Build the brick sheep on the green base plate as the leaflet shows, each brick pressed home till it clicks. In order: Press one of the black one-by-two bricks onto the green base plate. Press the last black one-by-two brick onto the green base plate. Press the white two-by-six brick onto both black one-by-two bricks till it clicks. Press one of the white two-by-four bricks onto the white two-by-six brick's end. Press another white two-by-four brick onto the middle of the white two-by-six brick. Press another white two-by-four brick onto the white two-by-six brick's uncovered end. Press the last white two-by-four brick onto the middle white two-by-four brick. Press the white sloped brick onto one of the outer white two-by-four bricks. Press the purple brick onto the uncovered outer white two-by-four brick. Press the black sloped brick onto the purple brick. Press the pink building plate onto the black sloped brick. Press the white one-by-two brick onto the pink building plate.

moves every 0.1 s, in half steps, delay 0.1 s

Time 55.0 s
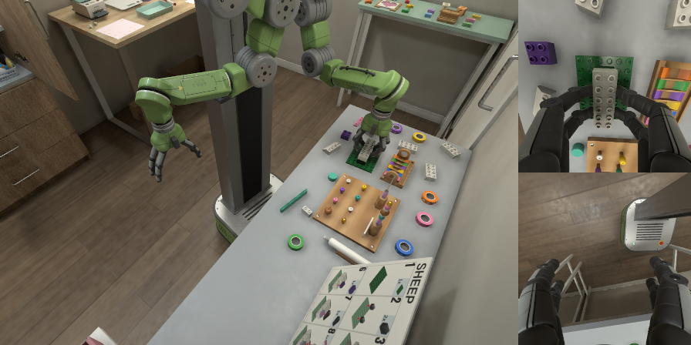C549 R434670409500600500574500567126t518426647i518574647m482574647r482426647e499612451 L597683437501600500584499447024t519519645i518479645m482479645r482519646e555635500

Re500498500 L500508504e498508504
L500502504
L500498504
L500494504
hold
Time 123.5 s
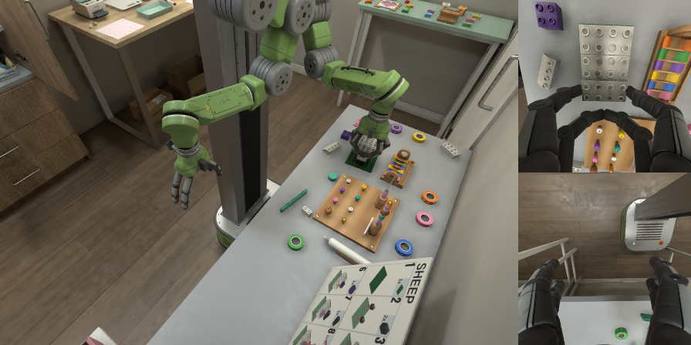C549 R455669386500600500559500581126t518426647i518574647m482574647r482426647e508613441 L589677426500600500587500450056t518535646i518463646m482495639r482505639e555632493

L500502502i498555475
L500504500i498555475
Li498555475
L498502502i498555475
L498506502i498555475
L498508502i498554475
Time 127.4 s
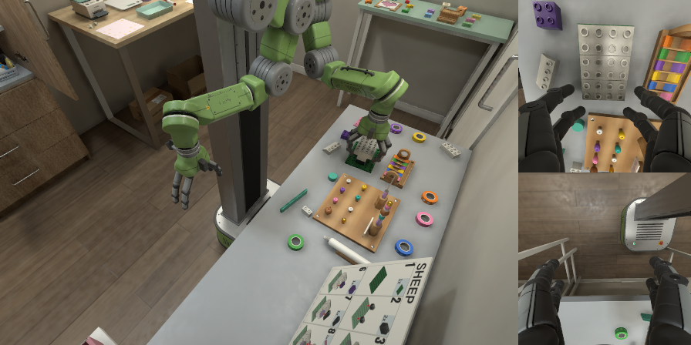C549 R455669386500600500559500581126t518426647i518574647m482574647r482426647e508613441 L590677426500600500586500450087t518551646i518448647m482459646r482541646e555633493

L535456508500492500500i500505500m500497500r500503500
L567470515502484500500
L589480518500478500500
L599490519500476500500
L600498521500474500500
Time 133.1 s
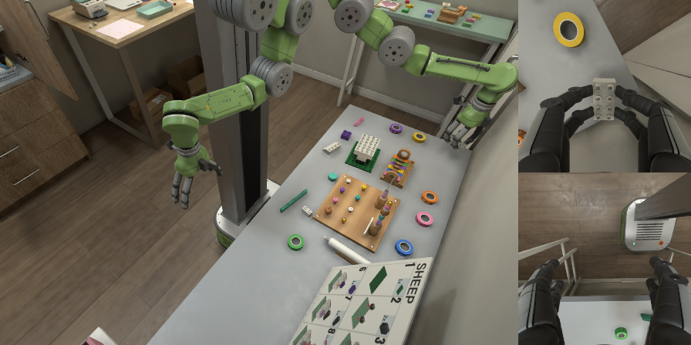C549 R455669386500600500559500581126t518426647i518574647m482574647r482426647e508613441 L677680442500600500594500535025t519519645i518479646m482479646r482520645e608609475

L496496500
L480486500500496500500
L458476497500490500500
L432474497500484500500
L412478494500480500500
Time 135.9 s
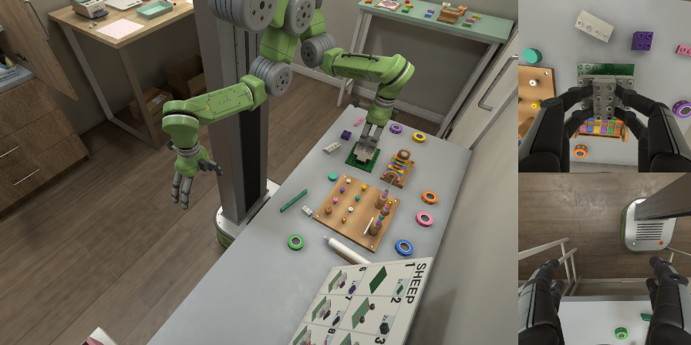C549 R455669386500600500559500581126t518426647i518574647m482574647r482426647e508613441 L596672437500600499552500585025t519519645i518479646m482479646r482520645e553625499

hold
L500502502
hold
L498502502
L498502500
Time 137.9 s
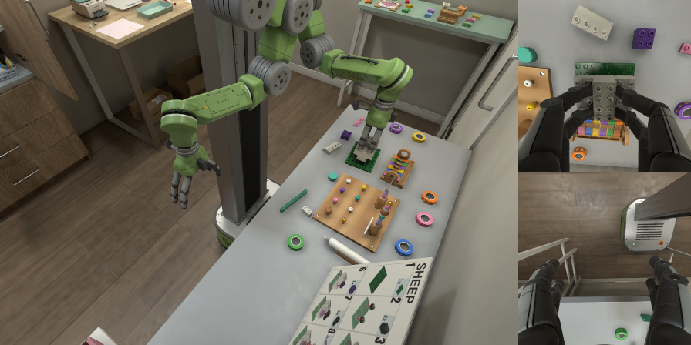C549 R454670387500600500559500581126t518426647i518574647m482574647r482426647e508613441 L596674437501600500552500585024t519519645i518479645m482480645r482520645e553626499

L500504502
L498496502
L498492502
L500488500
hold
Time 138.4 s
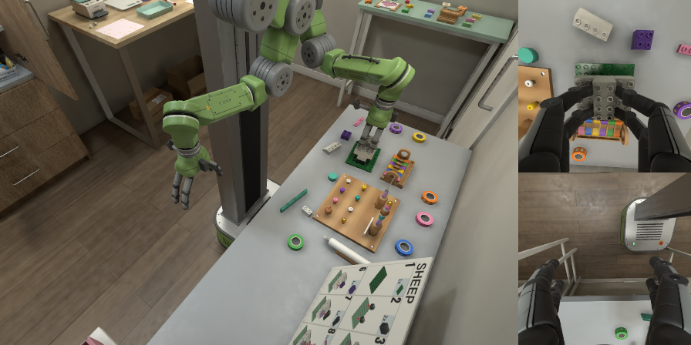C549 R455669386500600500559500581126t518426647i518574647m482574647r482426647e508613441 L596673437500600501552500585024t519519645i518479646m482479645r482520645e553625499

L498496502
L498498502
hold
hold
L500504500t500475488i500536481m500535482r500465482
L500508500t500491497i500514496m500513496r500487496
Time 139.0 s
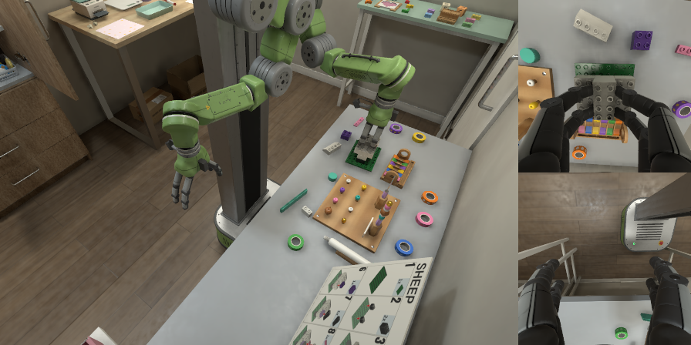C549 R455669386500600500559500581126t518426647i518574647m482574647r482426647e508613441 L596673437500600500552500586024t519519645i518479646m482479645r482520645e553625499

L500506502t500501500i500500501m500500501r500500501
L498504502t500501500i500499500m500499500r500501500
L498500502t500501499i500499499m500499499r500501499
Lt500501499i500498499m500499499r500501499
L500498502t500505500i500495500m500495500r500505500
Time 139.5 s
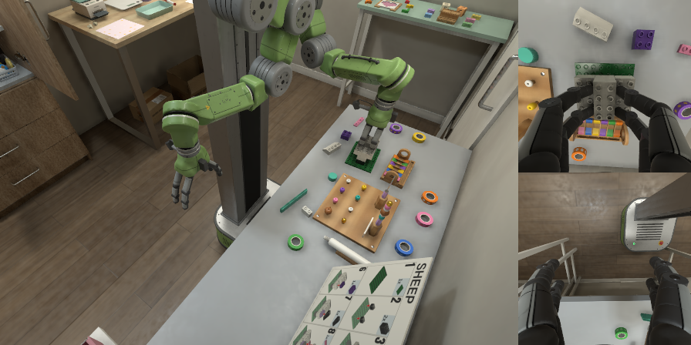C549 R455669386500600500559500581126t518426647i518574647m482574647r482426647e508613441 L596674437500600500552500586030t519522645i518476646m482477646r482523646e553625499

L500496500t500513501i500488500m500487500r500513500
L500494500t500517502i500484501m500483501r500517501
L498490502t500518501i500482501m500482501r500519501
L498472502500498500500t500513500i500486500m500486500r500514500
L496454502500492500500m500492500
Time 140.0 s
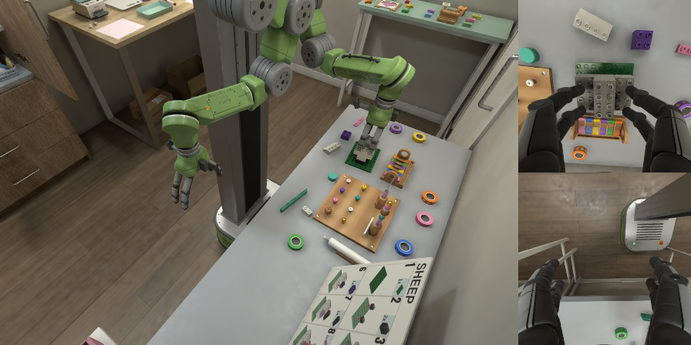C549 R455669386500600500559500581126t518426647i518574647m482574647r482426647e508613441 L596672437500600500552500586069t519543647i518458647m482458647r482542647e553624499

L487460507500470500500m500496500r500504500
L477474511500448500500
L470486513500436500500
L470494513500430500500e485488523
L470496513500428500500e485492523
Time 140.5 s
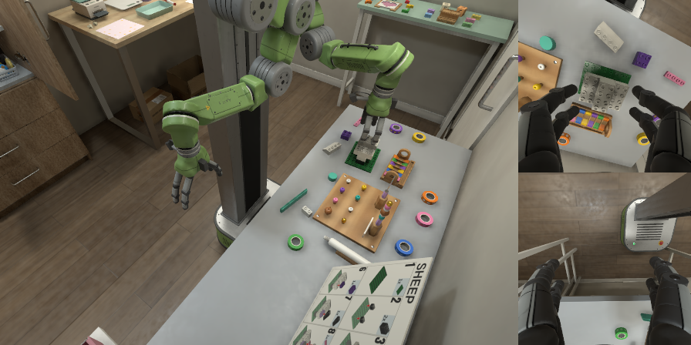C549 R455669386500600500559500581126t518426647i518574647m482574647r482426647e508613441 L590664439500600500513500599079t519547646i518452646m482452647r482548647e550619503

L470496515500428502500
L470496515500428502500
L470498513500428500500
L470496513500430500500
L468496515500430500500e489490525
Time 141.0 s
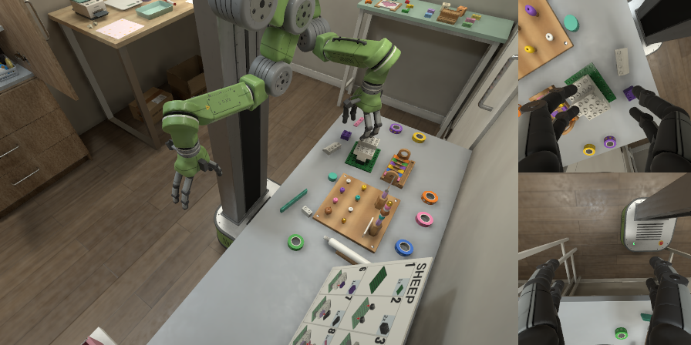C549 R455669386500600500559500581126t518426647i518574647m482574647r482426647e508613441 L582663443500600500447500585079t519547646i518452646m482452647r482548647e546614510

L470496515500430500500e491500523
L470498513500428500500e494504521
Re500500500 L471504511500428500500e496510520
L473510511500428500500e496514520
Re500502500 L475516511500430502500e496516520
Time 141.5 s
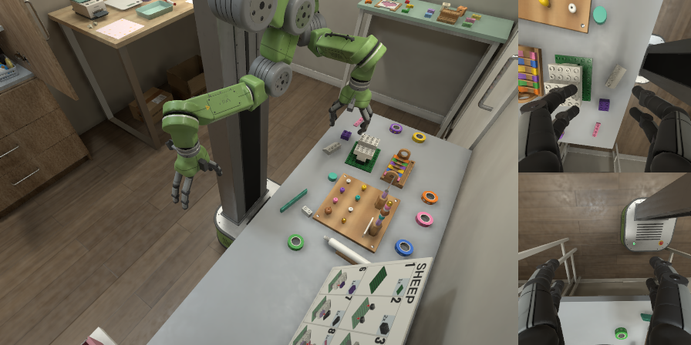C549 R455669386500600500559500581126t518426647i518574647m482574647r482426647e508613441 L574663446501600500405501532079t519547646i518452646m482452647r482548647e545615517

Re500498500 L476522513500430502500e496516520
Re500494500 L477528511500428500500e498516520
L477536510500430500500e498512520
Re500500500 L481538508500436500500e500516518
L483536508500444500500e500512516
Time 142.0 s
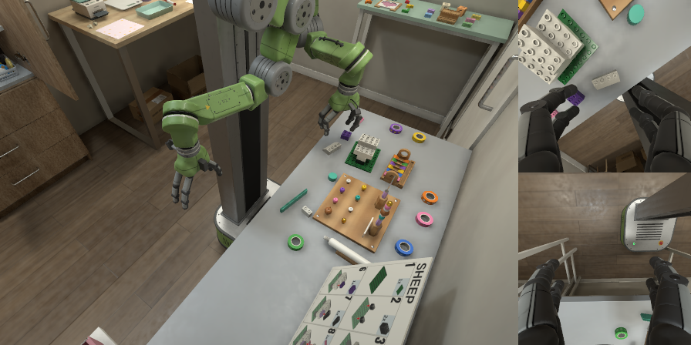C549 R455669386500600500559500581126t518426647i518574647m482574647r482426647e508613441 L568671449500600500406500466079t519547646i518452646m482452647r482548647e544620522

L487532505500458500500e498506514
L491530505500472500500e499504510
L496518504500486500500e499504506
hold
hold
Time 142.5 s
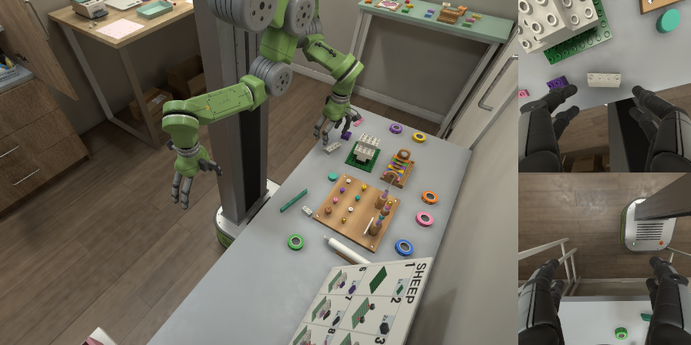C549 R455669386500600500559500581126t518426647i518574647m482574647r482426647e508613441 L565678451500600500420500441079t519547646i518452646m482452647r482548647e544621524

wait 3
L500500500
L500502498
hold
L500500500
hold
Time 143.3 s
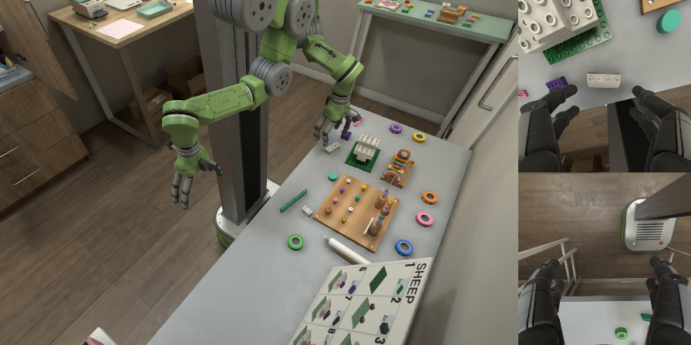C549 R455669386500600500559500581126t518426647i518574647m482574647r482426647e508613441 L565678450500600500419500441079t519547646i518452646m482452647r482548647e544621524

hold
L500514502t500497500i500503500m500503500r500497500
L500532504t500493500i500509500m500508500r500492500
L500540502t500498500i500503500m500502500r500498500
L500542502498500500500t500502500i500499500m500499500r500501500
L500536502
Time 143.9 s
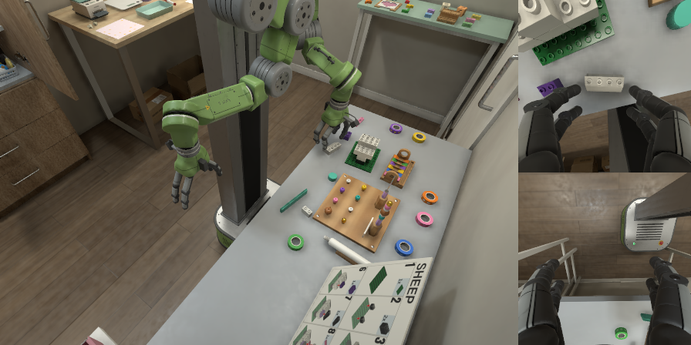C549 R455669386500600500559500581126t518426647i518574647m482574647r482426647e508613441 L565686451500600500419500441072t519544646i518457646m482456647r482544647e544623525

L500524502
L500512500
hold
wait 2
Lt500494500i500506500m500505500r500495500
L498502500t500489500i500511500m500511500r500489500
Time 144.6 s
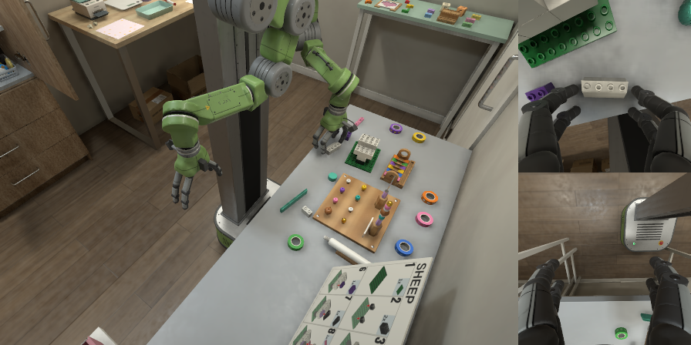C549 R455669386500600500559500581126t518426647i518574647m482574647r482426647e508613441 L565690451500600499419500441075t519546646i518455646m482455647r482546647e544624525

Lt500495500i500507500m500507500r500493500
L500502500t500484498i500524496m500524496r500476496
L500502500t500471492i500541486m500540486r500460486
L500502500t500465488i500547480m500543481r500457481
L500502500502500500500t500472492i500539487m500519493r500481493
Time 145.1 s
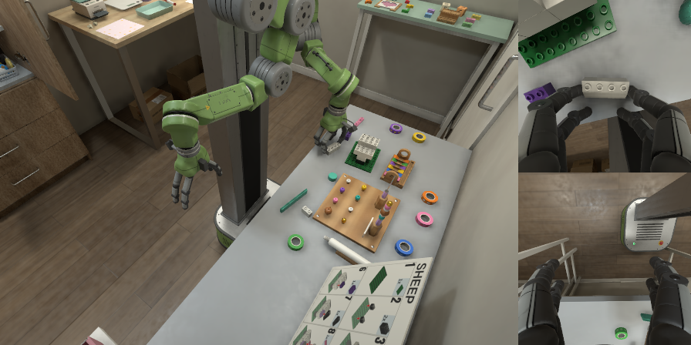C549 R455669386500600500559500581126t518426647i518574647m482574647r482426647e508613441 L565690451500600499419500441057t519537646i518464646m482490639r482511639e544624525

Lt499480496i500529493m500494505r500506505
Lt499488498i500519496m500485507r500515507
L500498502t500492499i500514498m500481506r500519506
L500486502t500494499i500510499m500482504r500518504
L500472500t500496500i500507500m500487503r500514503
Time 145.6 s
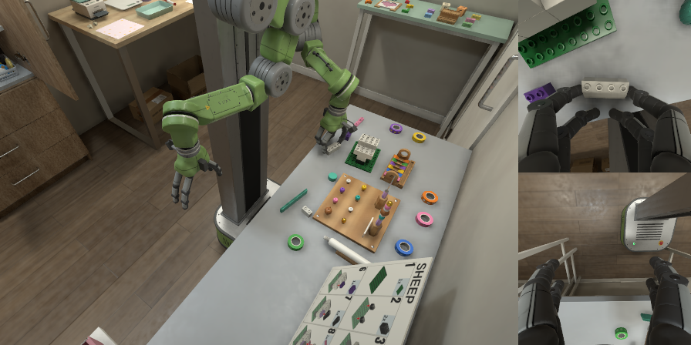C549 R455669386500600500559500581126t518426647i518574647m482574647r482426647e508613441 L565690451500600500419500441059t518538646i518463646m482479644r482521644e544624525

L500458500t500497500i500504500m500490502r500510502
L500452500t500498500i500503500m500493501r500507501
L500468500t500495499i500507499m500498500r500501500
L500490500t500491499i500512498m500506499r500494499
L500498500t500486498i500520496m500514497r500486497
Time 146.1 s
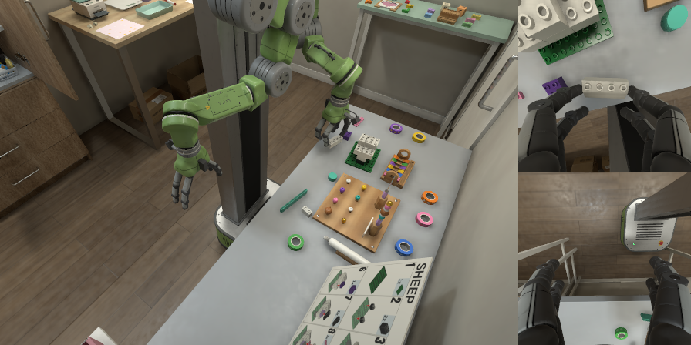C549 R455669386500600500559500581126t518426647i518574647m482574647r482426647e508613441 L565681451500600500419500441060t518538646i518462647m482468646r482533646e544621525

Lt500485497i500521495m500514496r500486496
L502496500500502500500t500484496i500524494m500512496r500488496
L510480501500512500500t500473492i500539486m500521491r500479491
L520460502500526500500t500465488i500549479m500527487r500473487
Re500498500 L534450504500542500500m500521490r500479490e492500483
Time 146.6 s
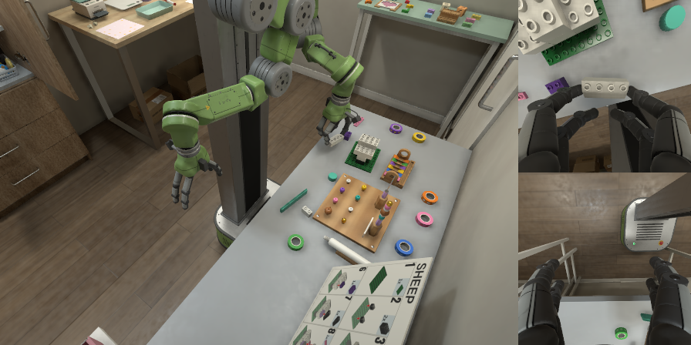C549 R455669386500600500559500581126t518426647i518574647m482574647r482426647e508613441 L567677451500600500416500446057t518537646i518464646m482492639r482509639e543620524

L548448503500556500500t500459484i500555474m500518491r500482491
L566450501500566500500t500459485
L581456497500570500500
L589472492500570500500
L592490490500568498500
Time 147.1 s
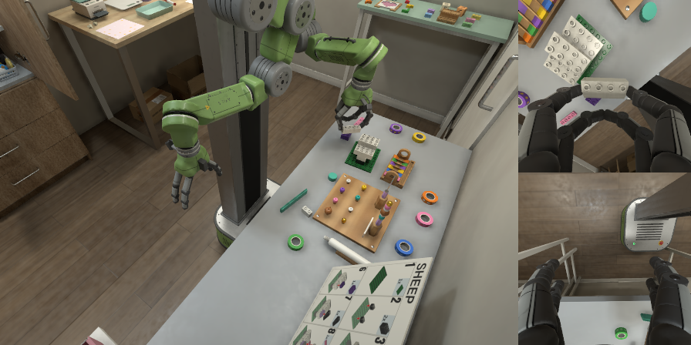C549 R454669386500600500559500581126t518426647i518574647m482574647r482426647e508613441 L584664451499600499400499501056t518535646i518463646m482495638r482505638e544621512

L581500491500562498500
L563506491500552498500e530504463
L541514494500538498500e521502478
L522518498500524498500
L508512501
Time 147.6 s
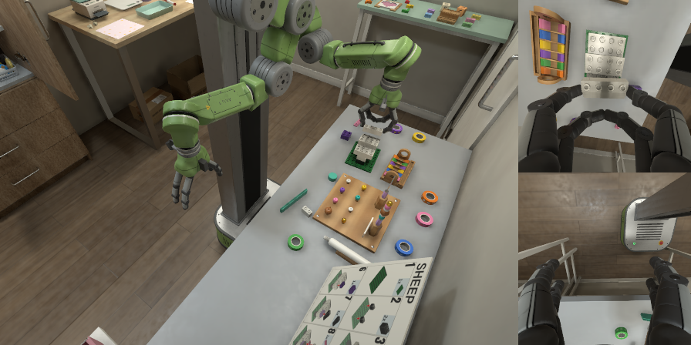C549 R455669386500600500559500581126t518426647i518574647m482574647r482426647e508613441 L601666449499600500411499546056t518535646i518463646m482495638r482505638e550623503

L502502500
hold
hold
hold
L498508502500502500500
L496516502
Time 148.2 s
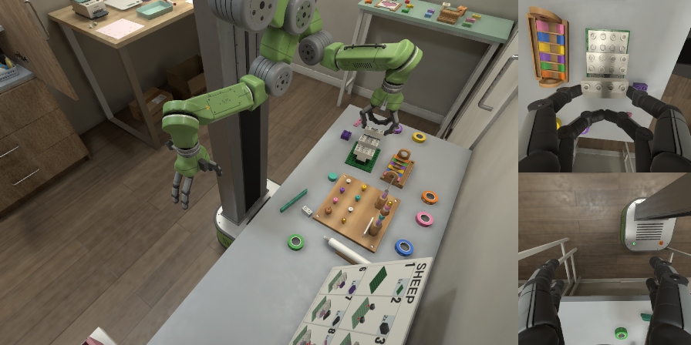C549 R455669386500600500559500581126t518426647i518574647m482574647r482426647e508613441 L603667449500600500413500550056t518535646i518463646m482495638r482505638e551624503

L496518500500502500500
L498518498i499555475m500518490r500482490
L498516498i499555475
L496512498i499555474
Li499555474m500518489
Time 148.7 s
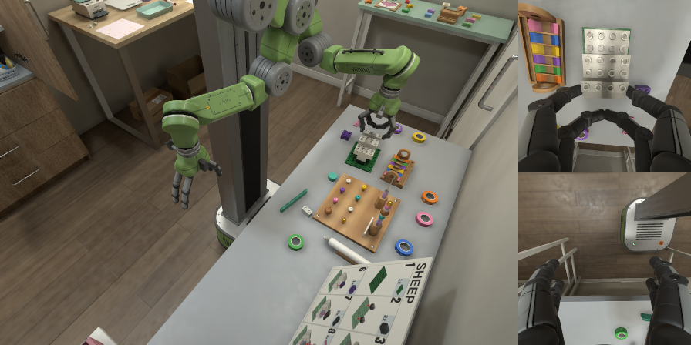C549 R455669386500600500559500581126t518426647i518574647m482574647r482426647e508613441 L602672448500600500414500551056t518535646i518463646m482495639r482505639e551626503

Li499555474
Li499555474
Li499555474
Li499555474
Li498555474
Li498555474
Li498555474
Li498555474
Li498555474
Li498555474
L498502502i498555474
L498504502i498555474
L498504500i498555474
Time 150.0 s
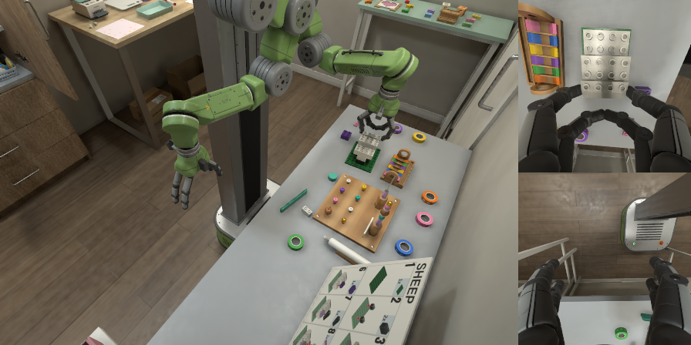C549 R455669386500600500559500581126t518426647i518574647m482574647r482426647e508613441 L602673448500600500414500551056t518535646i518463646m482495639r482505639e550626503

L500502500i498555474
L500502502i498555474
L500504502i498555474
L500506502i498555474
L500510502i498555474
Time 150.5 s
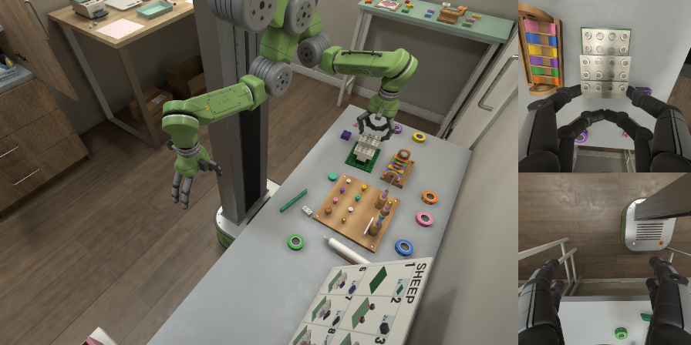C549 R455669386500600500559500581126t518426647i518574647m482574647r482426647e508613441 L602673448500600500414500551056t518535646i518463646m482495639r482505639e550627503

L500514502i498555474
L500520504502500498500i498555474
L502524504i498555474
L502530504504500498500
L502532504506500499500
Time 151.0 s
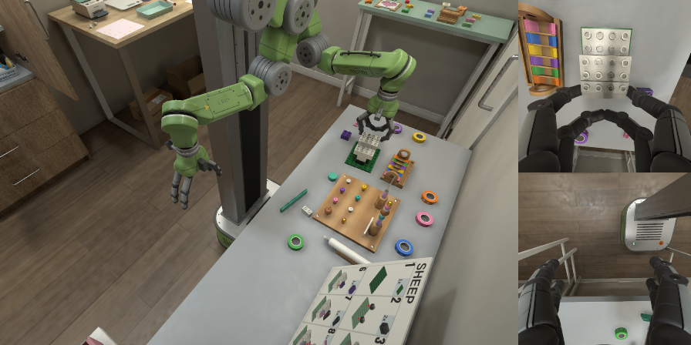C549 R454670386500600500559500581126t518426647i518574647m482574647r482426647e508613441 L602675448501600499414501551056t518535646i518463646m482495639r482505639e550627503

L501534506
hold
hold
L499520506
L500510504504500502500
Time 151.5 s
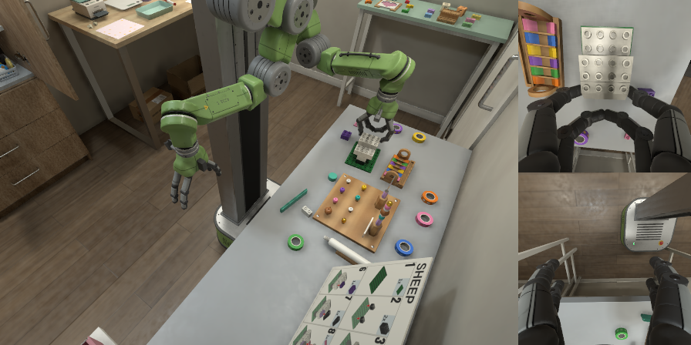C549 R454670387500600500559500581126t518426647i518574647m482574647r482426647e508613441 L602675448501600499414502551056t518536646i518464645m482495639r482505639e550628503

L500502502502500502500
L498494502
L498490502502500500500
L498488500
hold
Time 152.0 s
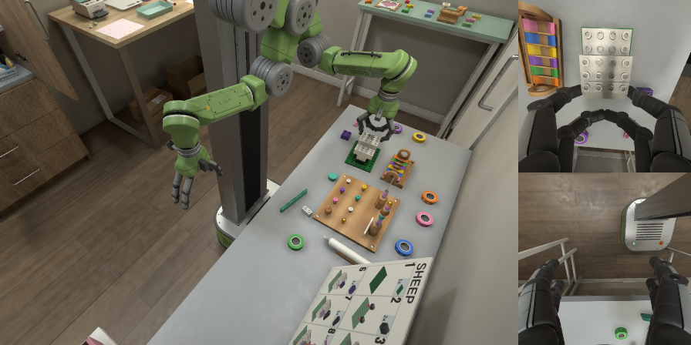C549 R455669386500600500559500581126t518426647i518574647m482574647r482426647e508613441 L602674448500600499414500551056t518536646i518463646m482495639r482505639e550626503

hold
L500498502
hold
hold
hold
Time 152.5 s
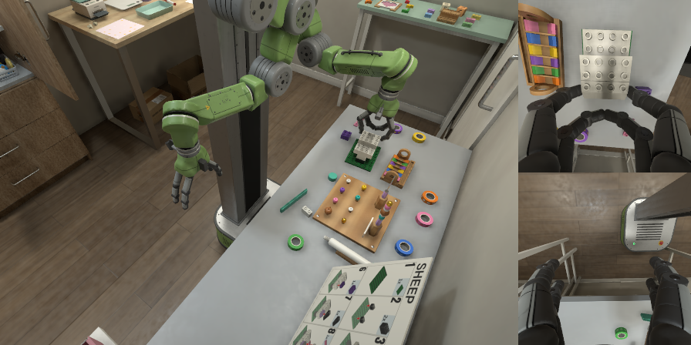C549 R455669386500600500559500581126t518426647i518574647m482574647r482426647e508613441 L602673448500600500414500551056t518536646i518463646m482495639r482505639e550626503

L498504500t500478495i500531492m500510495r500490495
L498510500t501500500i500501500m500501500r500499500
L500508500t500501500i500499500m500499500r500501500
L500504502t500501500i500499500m500499500r500501500
Lt500501500i500499500m500499500r500501500
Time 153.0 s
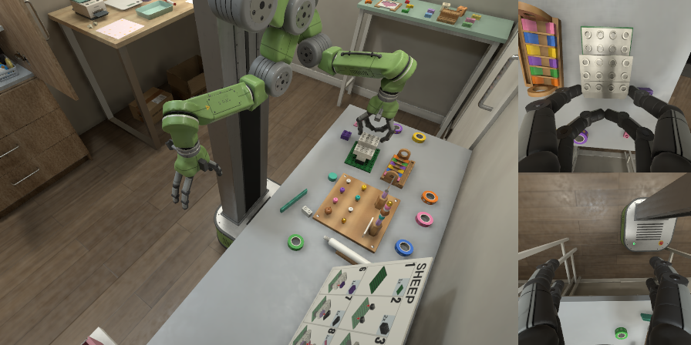C549 R455669386500600500559500581126t518426647i518574647m482574647r482426647e508613441 L602675448500600500414500551062t519538646i518461646m482493640r482507640e550627503

L500498500t500502500i500498500m500498500r500502500
Lt500508500i500492500m500483504r500517504
L498496500t500513500i500487500m500469506r500531506
L498494502i500489500m500467505r500532505
L500490502t500504500i500496500m500476503r500523503
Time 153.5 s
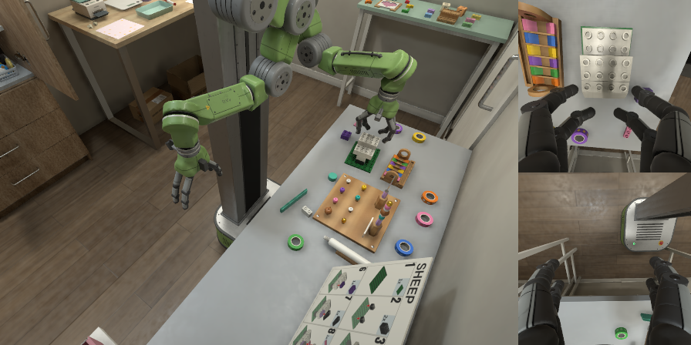C549 R455669386500600500559500581126t518426647i518574647m482574647r482426647e508613441 L602674448500600500414500551082t519549647i518451646m482472645r482528645e550627503

L500474502t500498500i500501500m500487501r500513501
L496458502500494500500t500496500i500503500
L487460511500472500500i500504500m500497500
L476474519500450500500t500498500e482484518
L471488525500438500500r500501500e475492525
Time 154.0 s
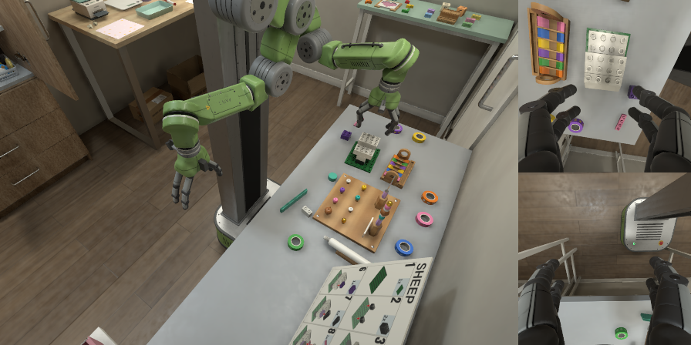C549 R455669386500600500559500581126t518426647i518574647m482574647r482426647e508613441 L599666450500600500405501533079t519548646i518452646m482454647r482546647e548622505

L469500527500434500500e472490531
L467508529500432502500
L467514529500432502500
L469518529500432500500
L469520527500432500500e472498535
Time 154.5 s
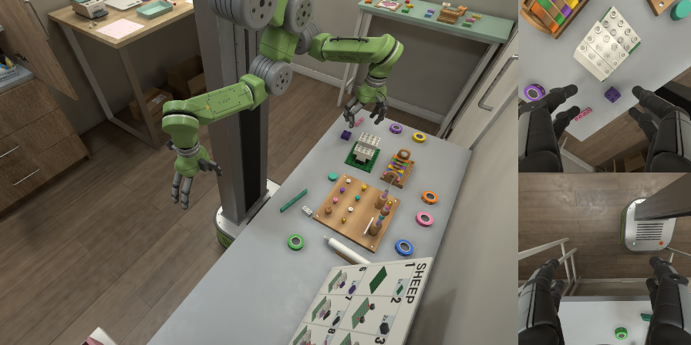C549 R455669386500600500559500581126t518426647i518574647m482574647r482426647e508612441 L591667457500600499403500475078t519547646i518453646m482453646r482547647e542620513

L467520527500434500500e474504533
Re500502500 L469522527502434500500e476510534
L471522525500438500500e479506530
Re500500500 L475522521500448500500e481508526
L482524516500462500500e486508519
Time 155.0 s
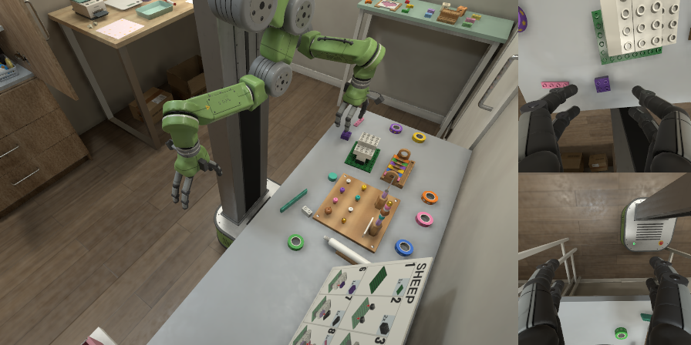C549 R455669386500600500559500581126t518426647i518574647m482574647r482426647e508613441 L583673464501600500435500424078t519547646i518453646m482453646r482547647e534620522

L489524509500476500500e492504513
Re500500500 L494516503500488500500e497504506
L498506502
hold
L500500500
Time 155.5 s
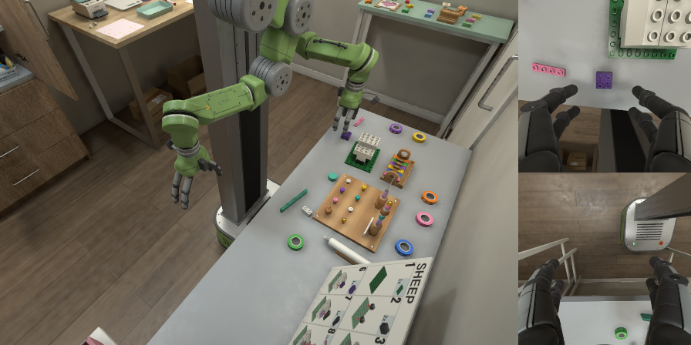C549 R455669386500600500559500581126t518426647i518574647m482574647r482426647e508613441 L581677466501600500448500414078t519547646i518453646m482453646r482547647e532622526

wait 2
L500508500t500497500i500504500m500503500r500497500
L500516500t500492500i500509500m500509500r500492500
L500518502t500488500i500513500m500512500r500488500
L500516502t500488500i500512500m500512500r500488500
L498516500500502502500t500499500i500502500m500502500r500498500
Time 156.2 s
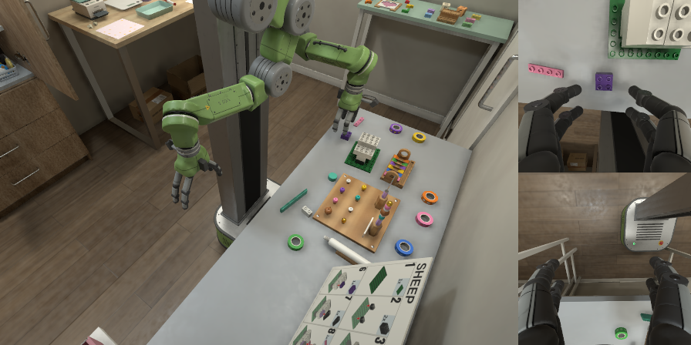C549 R455669386500600500559500581126t518426647i518574647m482574647r482426647e508613441 L581681466501600500448500415059t519537647i518463646m482462647r482538647e532623526

L500518500t500491498i500514497m500515497r500485497
L500518500500500500500t500498500i500502500m500502500r500498500
L500518500t500496501i500503501m500503501r500497501
L500516500t500490498i500513497m500514497r500486497
L500516500t500499500i500500501m500500501r500500501
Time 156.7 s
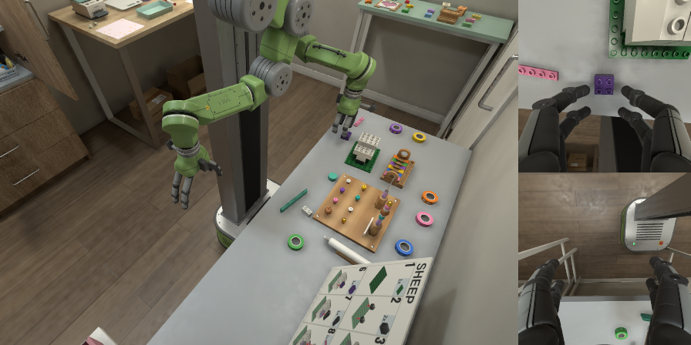C549 R455669386500600500559500581126t518426647i518574647m482574647r482426647e508613441 L581686466500600500448500415044t519531647i518470646m482470646r482530647e532624525

L498516500i500497501m500497501r500503501
L500516500
L500510500r500503500
hold
hold
